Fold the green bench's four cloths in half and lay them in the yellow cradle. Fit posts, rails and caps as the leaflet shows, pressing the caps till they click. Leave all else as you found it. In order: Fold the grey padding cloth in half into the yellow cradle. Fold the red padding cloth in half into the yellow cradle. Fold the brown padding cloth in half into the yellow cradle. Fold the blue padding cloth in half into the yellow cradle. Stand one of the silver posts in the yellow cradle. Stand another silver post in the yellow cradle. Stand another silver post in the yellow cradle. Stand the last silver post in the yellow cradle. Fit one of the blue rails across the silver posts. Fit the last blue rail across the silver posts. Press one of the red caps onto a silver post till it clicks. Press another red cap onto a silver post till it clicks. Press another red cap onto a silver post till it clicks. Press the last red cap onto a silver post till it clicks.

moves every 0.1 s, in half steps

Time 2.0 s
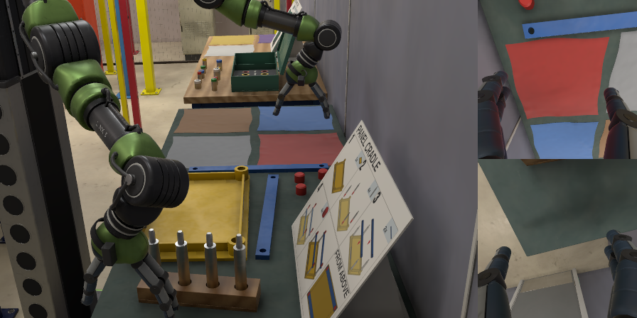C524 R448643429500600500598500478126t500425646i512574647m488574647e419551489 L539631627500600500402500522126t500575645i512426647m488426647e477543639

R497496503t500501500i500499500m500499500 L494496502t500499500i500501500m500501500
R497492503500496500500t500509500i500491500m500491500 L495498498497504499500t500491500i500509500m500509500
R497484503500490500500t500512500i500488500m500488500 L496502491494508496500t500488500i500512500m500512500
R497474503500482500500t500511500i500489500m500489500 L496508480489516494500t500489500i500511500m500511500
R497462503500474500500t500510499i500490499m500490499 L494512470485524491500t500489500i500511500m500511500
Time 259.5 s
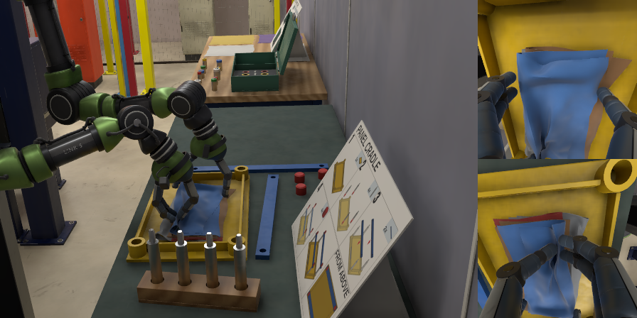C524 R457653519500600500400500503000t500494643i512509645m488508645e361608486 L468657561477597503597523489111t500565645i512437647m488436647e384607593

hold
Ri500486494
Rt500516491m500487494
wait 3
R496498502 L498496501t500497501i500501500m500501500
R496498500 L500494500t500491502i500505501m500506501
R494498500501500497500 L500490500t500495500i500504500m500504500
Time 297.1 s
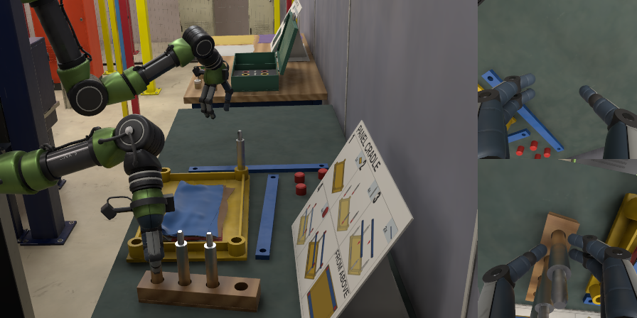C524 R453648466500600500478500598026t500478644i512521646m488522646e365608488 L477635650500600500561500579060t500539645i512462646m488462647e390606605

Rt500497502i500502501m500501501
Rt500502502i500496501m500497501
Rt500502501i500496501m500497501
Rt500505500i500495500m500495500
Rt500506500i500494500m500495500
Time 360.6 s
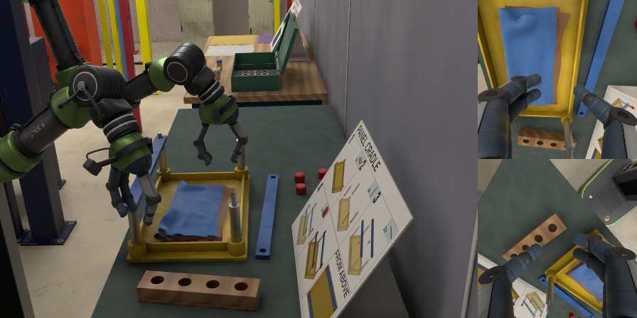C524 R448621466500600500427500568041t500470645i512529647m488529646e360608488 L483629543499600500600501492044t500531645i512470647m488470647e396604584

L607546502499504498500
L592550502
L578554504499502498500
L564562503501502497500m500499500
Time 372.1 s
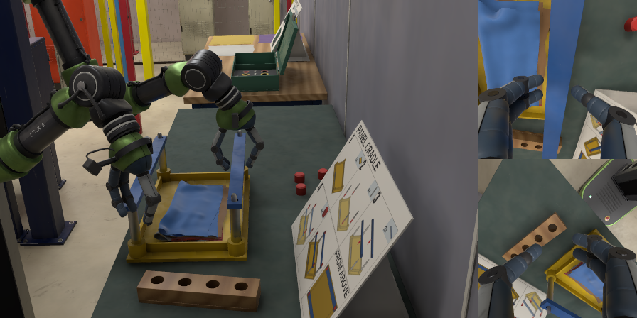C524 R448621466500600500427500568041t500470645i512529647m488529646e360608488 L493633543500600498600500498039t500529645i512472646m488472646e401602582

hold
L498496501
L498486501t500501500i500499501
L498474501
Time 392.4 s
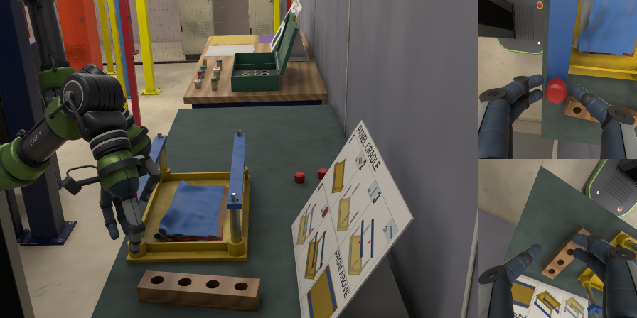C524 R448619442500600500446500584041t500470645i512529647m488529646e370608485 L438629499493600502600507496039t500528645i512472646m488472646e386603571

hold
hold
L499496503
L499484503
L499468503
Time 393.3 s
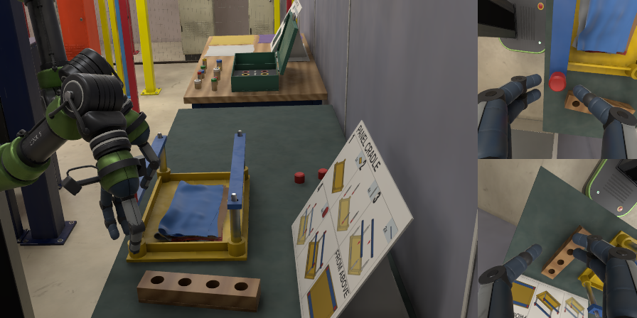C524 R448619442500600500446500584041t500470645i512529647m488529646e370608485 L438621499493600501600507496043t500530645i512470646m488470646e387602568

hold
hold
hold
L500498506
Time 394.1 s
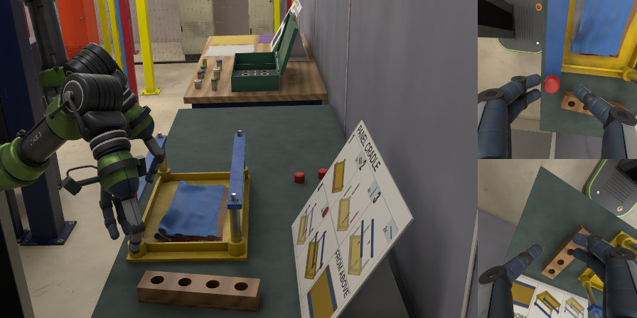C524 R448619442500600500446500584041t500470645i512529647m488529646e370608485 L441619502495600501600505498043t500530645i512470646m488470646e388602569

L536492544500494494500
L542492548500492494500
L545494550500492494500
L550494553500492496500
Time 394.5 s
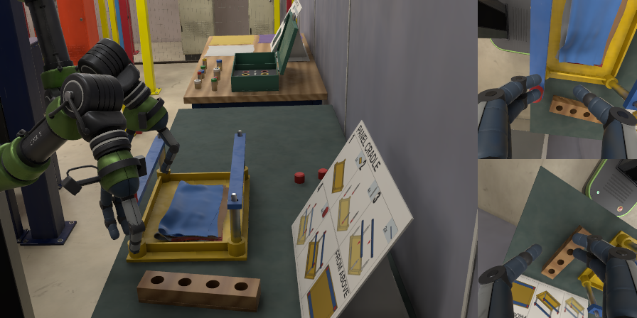C524 R448619442500600500446500584041t500470645i512529647m488529646e370608485 L448618510498600500600502502043t500530645i512470646m488470646e388603572

L551496554500492496500
L557496558499492498500
L559498562499490498500
L567498567499490498500
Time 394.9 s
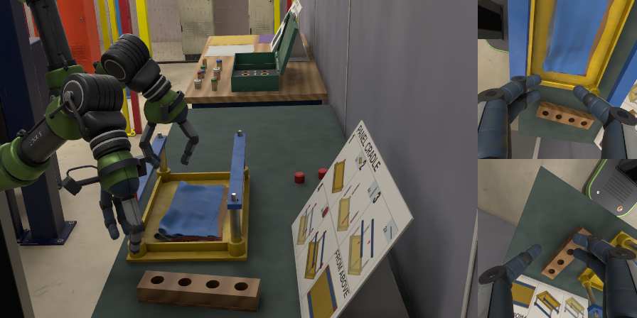C524 R448619442500600500446500584041t500470645i512529647m488529646e370608485 L458618519499600500600501507043t500530645i512470646m488470646e391603575

L574498573499490498500
L581498579500488500500
L588498585502488499500
L592500589502488499500
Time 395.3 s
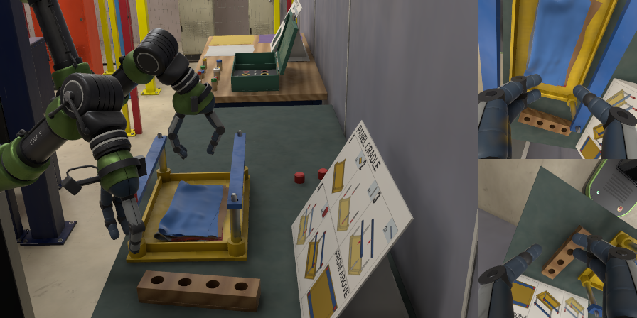C524 R448619442500600500446500584041t500470645i512529647m488529646e370608485 L473618532499600500599501514043t500530645i512470646m488470646e395603578

L596500590501488497500
L597500591499486498500
L597500591499486498500
L597498591500486500500
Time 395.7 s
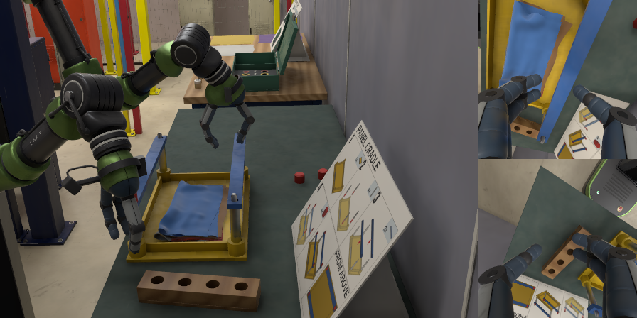C524 R448619442500600500446500584041t500470645i512529647m488529646e370608485 L489618547499600500598501521043t500530645i512470646m488470646e403601580

L594498588500488500500
L589498582501488497500
L583500578501488497500
L573502571501488497500
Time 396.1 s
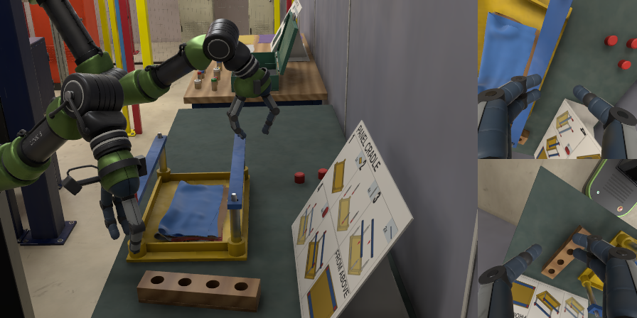C524 R448619442500600500446500584041t500470645i512529647m488529646e370608485 L505618560499600500596501528043t500530645i512470646m488470646e412597582

L569504566499488498500
L566510563499490498500
L563518562500490500500
L560524559502490499500
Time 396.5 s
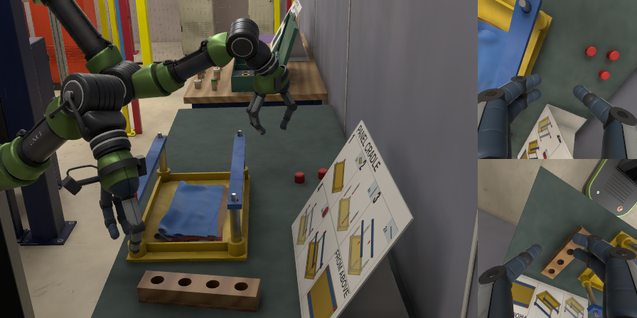C524 R448619442500600500446500584041t500470645i512529647m488529646e370608485 L516621571499600500594501534043t500530645i512470646m488470646e420593585

L558530556501488497500
L554536551501490497500
L548540547499490498500
L540544539
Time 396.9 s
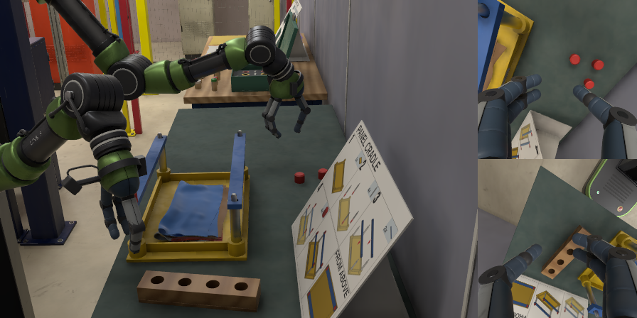C524 R448619442500600500446500584041t500470645i512529647m488529646e370608485 L526627579499600500592501540043t500530645i512470646m488470646e426590587

L534544535499494498500
L527546528
L521548524502496499500
L517554521
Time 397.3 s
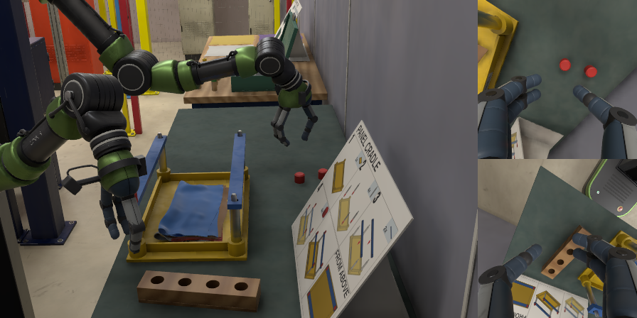C524 R448619442500600500446500584041t500470645i512529647m488529646e370608485 L531635584499600500591501542043t500530645i512470646m488470646e429588589

L514560518
L513562516499498498500
L510562513
L509558511
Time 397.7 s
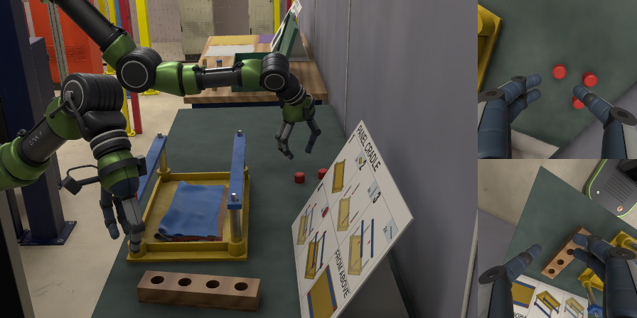C524 R448619442500600500446500584041t500470645i512529647m488529646e370608485 L533646586499600500590501543043t500530645i512470646m488470646e431586590

L506554508
L502546506
L499540503
L498534501
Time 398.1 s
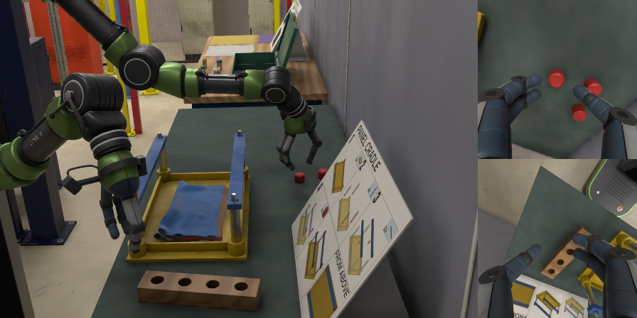C524 R448619442500600500446500584041t500470645i512529647m488529646e370608485 L534654587500600500590500543043t500530645i512470646m488470646e433584590

L498530501
L498526501
L498524501
L498522501
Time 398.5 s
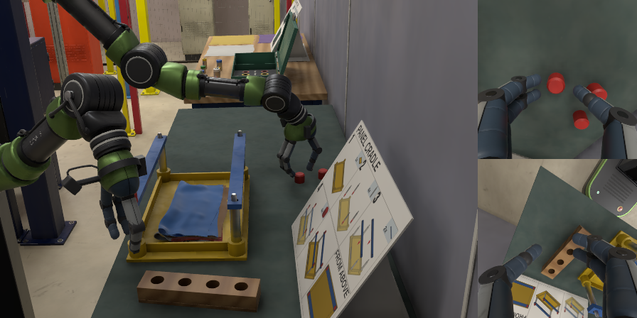C524 R448619442500600500446500584041t500470645i512529647m488529646e370608485 L534659587500600500590500543043t500530645i512470646m488470646e434583590

L498522501
L498518501
L498514501
L497510499
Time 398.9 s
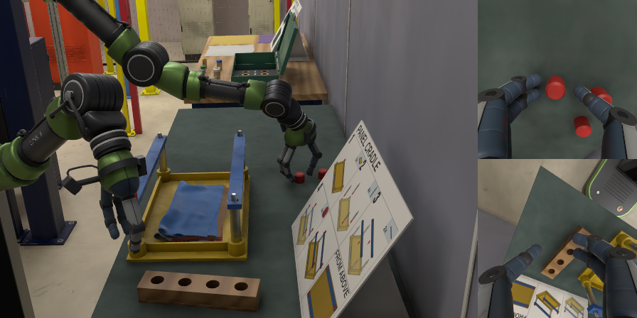C524 R448619442500600500446500584041t500470645i512529647m488529646e370608485 L534662587500600500590500543043t500530645i512470646m488470646e436582590

L497508499
hold
hold
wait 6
Lt500496500i500504500m500505500
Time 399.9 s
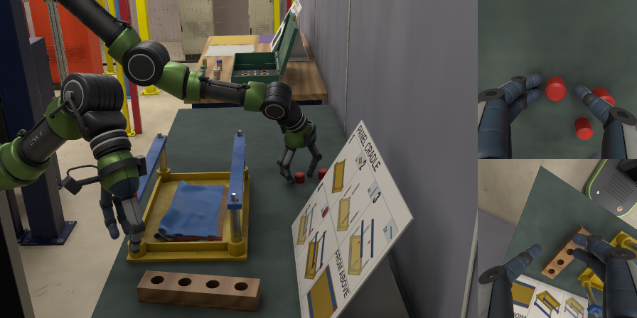C524 R448619442500600500446500584041t500470645i512529647m488529646e370608485 L534663587500600500590500543043t500530645i512470646m488470646e436582590

hold
Lt500496500
hold
Lt500491498i500506499m500506499
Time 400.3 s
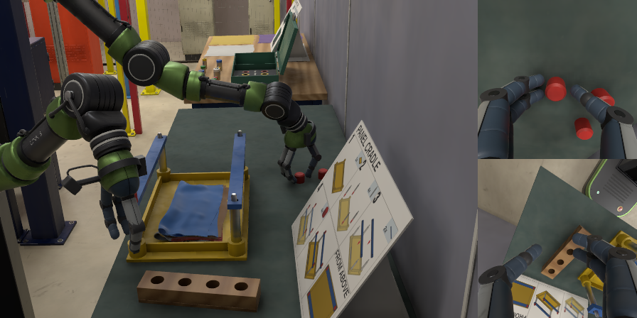C524 R448619442500600500446500584041t500470645i512529647m488529646e370608485 L534663587500600500590500543035t500526645i512474646m488475646e436582590

Lt500498500i500501500m500501500
Lt500493498i500506499m500506499
Lt500498501i500503501m500503501
Lm500503501
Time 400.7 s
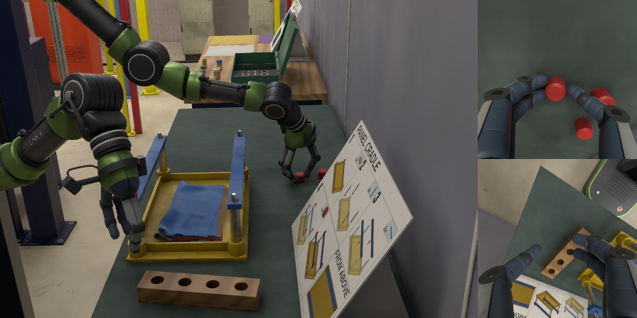C524 R448619442500600500446500584041t500470645i512529647m488529646e370608485 L534663587500600500590500543025t500521644i512478646m488479646e436582590

Lt500498502i500503501m500503501
Lt500503501i500504500m500505500
Li500505500m500503500
Lt500494498i500503499m500504499
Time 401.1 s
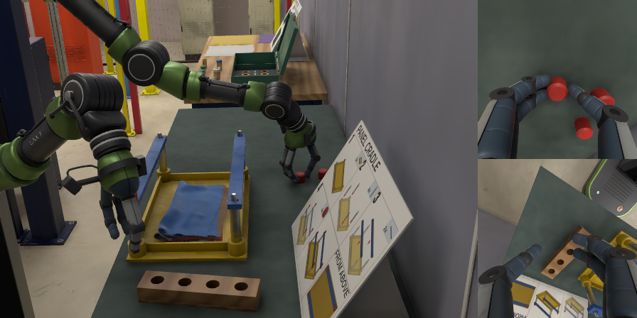C524 R448619442500600500446500584041t500470645i512529647m488529646e370608485 L534663587500600500590500543023t500522646i512483647m488482647e436582590

L496498502t500482493i500509496m500509496
Lt500474489i500516493m500517493
Lt500476489i500519492m500520492
Lt500478490i500520492m500520491
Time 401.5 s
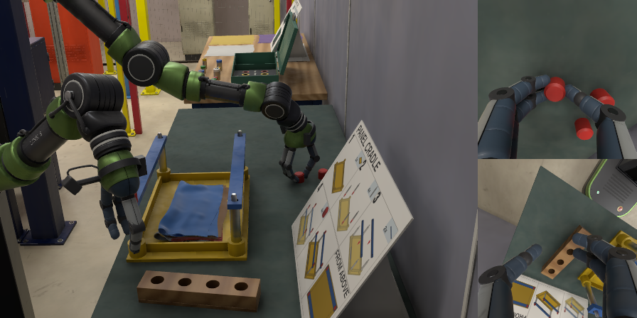C524 R448619442500600500446500584041t500470645i512529647m488529646e370608485 L534663587500600500590500543017t500516644i512482646m488483646e436582590

hold
hold
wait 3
L497494499
L497488499
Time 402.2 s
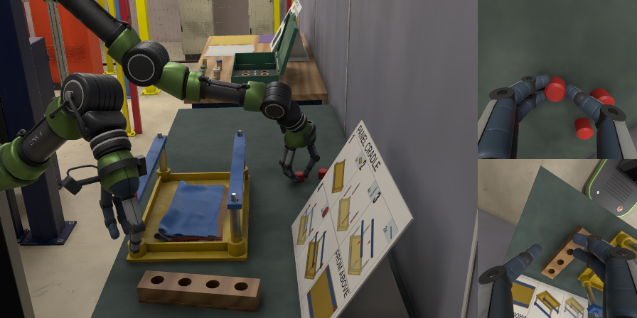C524 R448619442500600500446500584041t500470645i512529647m488529646e370608485 L534663587500600500590500543017t500517644i512483646m488483646e436582590

L497480499
L496472502
L498462501
L496450502
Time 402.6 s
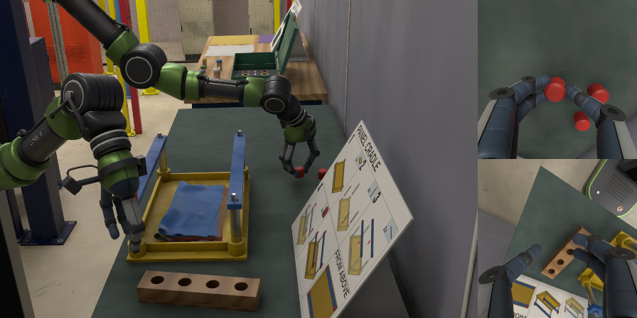C524 R448619442500600500446500584041t500470645i512529647m488529646e370608485 L534658587500600500590500543017t500517644i512483646m488483646e434583590

L496436502
L494422500500498500500
L489408500
L485398500
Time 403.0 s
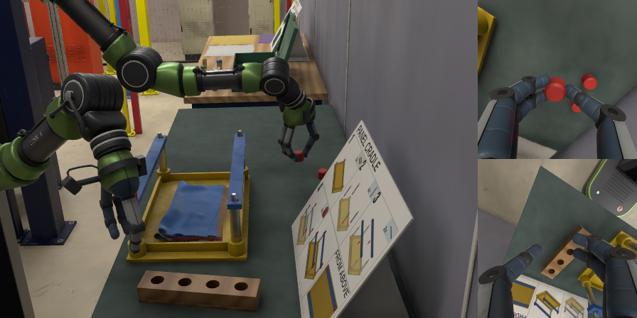C524 R448619442500600500446500584041t500470645i512529647m488529646e370608485 L533645587500600500590500544017t500517644i512483646m488483646e432586590

L480400500501498502500
L478402499501496502500
L467410499
L455418502
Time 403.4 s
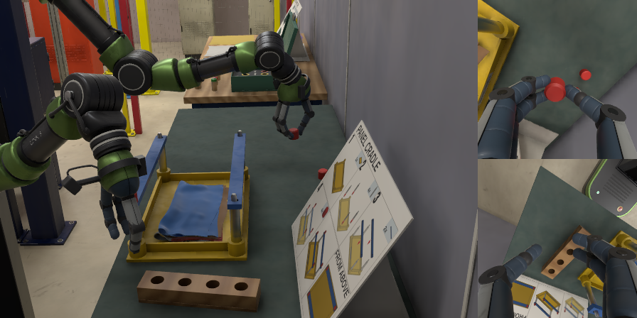C524 R448619442500600500446500584041t500470645i512529647m488529646e370608485 L529629587500600500589500545017t500517644i512483646m488483646e429588590

L438428502500498500500
L425436503500498500500
L415454503
L408472504501498502500
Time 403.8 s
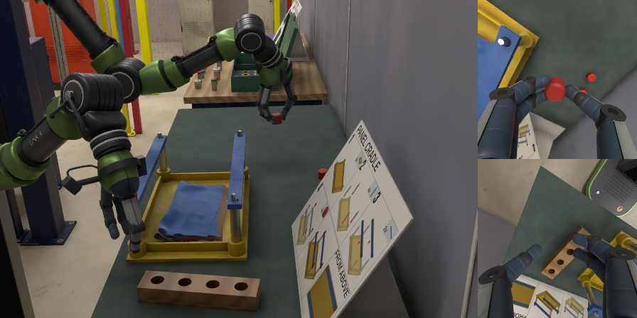C524 R448619442500600500446500584041t500470645i512529647m488529646e370608485 L517619587501600500589499546017t500517644i512483646m488483646e422593591

L402486504t500479491i500520491
L396494505501498502500
L388498506
L383498506498498501500
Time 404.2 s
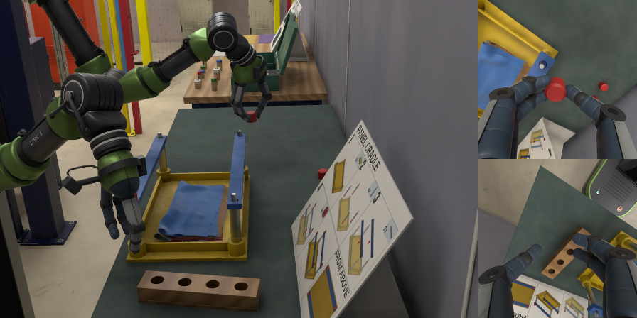C524 R448619442500600500446500584041t500470645i512529647m488529646e370608485 L500618588501600500588499547017t500517644i512483646m488483646e409600592

L379498506
L378498504499498503500
L376500505501498502500
L376502505501498502500
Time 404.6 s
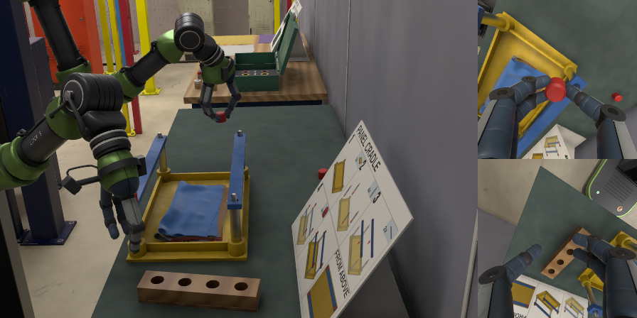C524 R448619442500600500446500584041t500470645i512529647m488529646e370608485 L480618589501600500588499548017t500517644i512483646m488483646e393605594

L372504504
L370506505501498502500
L372508504
L380508503501498502500
